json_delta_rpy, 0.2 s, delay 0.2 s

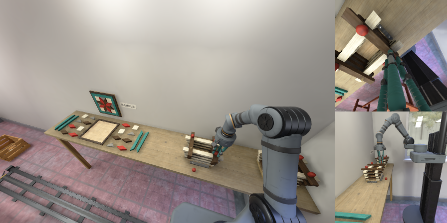R 500 -17 175, 0 0 -100, 0 -100 0, 24. Base. Camera 22 192 865, 74 21 -64, 27 -96 0

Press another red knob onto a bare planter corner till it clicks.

{"arm": {"position": {"x": 0.0, "y": 0.2, "z": -9.5}, "grip": 0.00}}
